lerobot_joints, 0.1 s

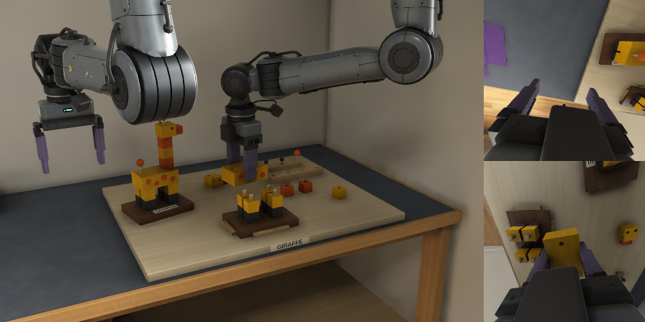R joints -7 6 -31 92 -14 -83 -52, 319 -64 115, 0 0 -100, 99 14 0, 55. L joints -18 -3 10 114 1 -96 -12, 320 300 200, 0 0 -100, 0 -100 0, 94. Torso joints 772. Base. Camera -684 421 522, 85 -41 -33, -44 -90 -2
{"right_j1.pos": -6.7, "right_j2.pos": 5.9, "right_j3.pos": -31.3, "right_j4.pos": 92.5, "right_j5.pos": -14.0, "right_j6.pos": -83.4, "right_j7.pos": -52.0, "right_grip.pos": 59, "left_j1.pos": -18.1, "left_j2.pos": -3.2, "left_j3.pos": 9.9, "left_j4.pos": 114.3, "left_j5.pos": 1.4, "left_j6.pos": -96.0, "left_j7.pos": -11.8, "left_grip.pos": 100, "t1.pos": 771.6, "forward.pos": 0.0, "left.pos": 0.0, "turn_left.pos": 0.0}

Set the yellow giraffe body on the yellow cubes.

{"right_j1.pos": -10.8, "right_j2.pos": 8.1, "right_j3.pos": -34.1, "right_j4.pos": 100.3, "right_j5.pos": -9.9, "right_j6.pos": -86.7, "right_j7.pos": -46.0, "right_grip.pos": 48, "left_j1.pos": -18.1, "left_j2.pos": -3.1, "left_j3.pos": 9.9, "left_j4.pos": 114.3, "left_j5.pos": 1.4, "left_j6.pos": -95.9, "left_j7.pos": -11.8, "left_grip.pos": 100, "t1.pos": 771.7, "forward.pos": 0.0, "left.pos": 0.1, "turn_left.pos": 0.0}
